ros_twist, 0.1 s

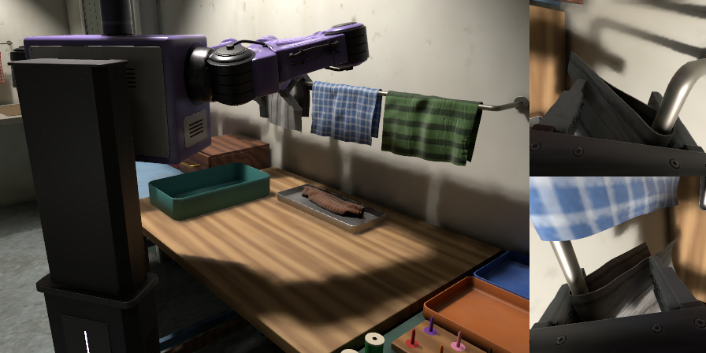R 616 -269 314, 58 -41 -71, -58 41 -71, 72. L 738 -110 304, 58 -40 -71, 58 -41 70, 72. Base. Camera -803 -588 536, 90 29 -32, 30 -95 -1

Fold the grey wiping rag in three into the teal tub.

right_twist: {linear: {x: 0.000, y: 0.000, z: 0.000}, angular: {x: 0.00, y: 0.00, z: 0.00}}
right_gripper: {position: 0.069}
left_twist: {linear: {x: -0.004, y: 0.003, z: -0.006}, angular: {x: 0.00, y: 0.00, z: 0.00}}
left_gripper: {position: 0.069}
cmd_vel: {linear: {x: 0.000, y: 0.000}, angular: {z: 0.00}}
